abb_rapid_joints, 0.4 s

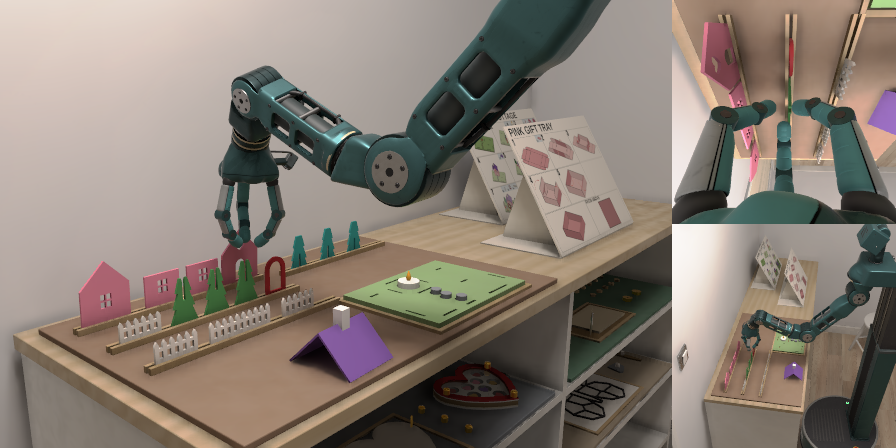R joints 0 35 83 -20 -84 -145, 613 -33 924, 2 6 -100, -79 61 2, 23, tips 0 -20 152, 17 10 152, -17 10 152. Torso joints 692. Base. Camera -107 744 1193, 56 -80 -23, -82 -57 -1
MoveAbsJ [0.4,34.6,82.9,-20.1,-83.6,-145.4], vmax, fine, tool0;
g_MoveTo 22.9;
Set_thumb [0.0,-19.8,152.2];
Set_index [17.3,10.0,152.1];
Set_middle [-16.9,9.7,152.0];
Set_torso [692.4];
Set_base [0.0,0.0,0.0];

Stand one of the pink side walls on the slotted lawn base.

MoveAbsJ [-3.4,41.3,69.0,-12.3,-70.5,-154.6], vmax, fine, tool0;
g_MoveTo 23.6;
Set_thumb [0.0,-19.7,152.2];
Set_index [17.5,10.7,152.1];
Set_middle [-17.1,9.6,152.3];
